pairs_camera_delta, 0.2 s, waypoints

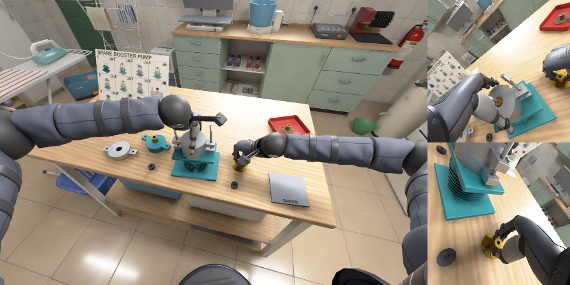R 108 79 686, -1 67 74, -54 -63 56, 14, tips 15 30 124, 23 58 126, 6 59 125, -10 43 56, -22 42 51. L -65 -14 584, -3 67 74, -11 74 -67, 96, tips 15 12 123, 21 -101 126, 4 -106 125, -12 -107 121, -28 -104 102. Base. Head -6 48. Camera 586, 0 -67 -74

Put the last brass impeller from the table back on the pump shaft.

R: position x=+0 y=-11 z=-12 rotation rx=+0.0 ry=+0.7 rz=+0.7 grip=-13 thumb thumb_x=+2 thumb_y=+18 thumb_z=-5 index index_x=-2 index_y=-10 index_z=-3 middle middle_x=+0 middle_y=-8 middle_z=-3 ring ring_x=+0 ring_y=+0 ring_z=+0 little little_x=+0 little_y=+0 little_z=+1 | L: position x=+0 y=-25 z=-27 rotation rx=-0.5 ry=+0.8 rz=-0.7 thumb thumb_x=+0 thumb_y=+0 thumb_z=+0 index index_x=+0 index_y=-4 index_z=-1 middle middle_x=+0 middle_y=+0 middle_z=+0 ring ring_x=+0 ring_y=+1 ring_z=+1 little little_x=+0 little_y=-1 little_z=+0 | base forward=+0 left=+0 turn_left=+0.0
